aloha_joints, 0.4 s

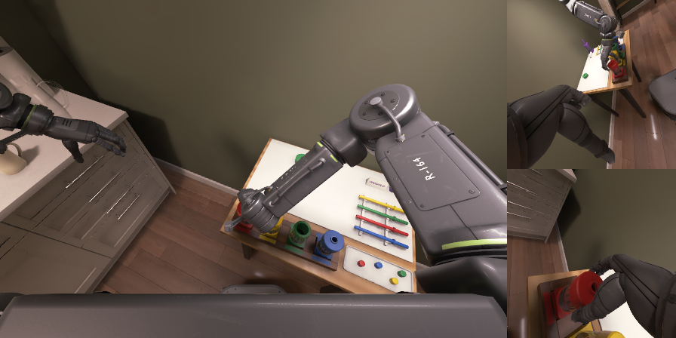R joints 89 7 -133 117 27 -66 122, 379 27 967, -2 0 -100, 95 30 -2, 66, tips 13 0 105, 20 78 105, 5 78 105, -8 34 49, -18 34 45. L joints -49 98 42 96 130 -68 -73, 437 392 1167, 0 1 -100, -26 97 1, 81, tips 13 10 103, 18 -89 104, 3 -90 105, -11 -90 102, -24 -88 86. Torso joints 898. Base. Head 0 55. Camera 126 4 1557, 57 0 -82, 0 -100 0
[-0.852, 1.712, 0.732, 1.669, 2.261, -1.190, -1.276, 1.00, 0.013, 0.010, 0.103, 0.018, -0.089, 0.104, 0.003, -0.090, 0.105, -0.011, -0.090, 0.102, -0.024, -0.088, 0.086, 1.551, 0.120, -2.328, 2.040, 0.465, -1.157, 2.131, 0.81, 0.013, 0.000, 0.105, 0.020, 0.078, 0.105, 0.005, 0.078, 0.105, -0.008, 0.034, 0.049, -0.018, 0.034, 0.045, 0.898, 0.000, 0.000, 0.000, 0.000, 0.960]

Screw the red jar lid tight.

[-0.853, 1.712, 0.731, 1.664, 2.263, -1.191, -1.281, 1.00, 0.013, 0.010, 0.103, 0.018, -0.089, 0.104, 0.003, -0.090, 0.105, -0.011, -0.090, 0.102, -0.024, -0.088, 0.086, 1.703, 0.197, -2.490, 1.909, 0.140, -0.238, 1.525, 0.82, 0.012, 0.000, 0.105, 0.020, 0.078, 0.105, 0.005, 0.079, 0.105, -0.008, 0.034, 0.053, -0.018, 0.033, 0.049, 0.898, 0.000, 0.000, 0.000, 0.001, 0.960]
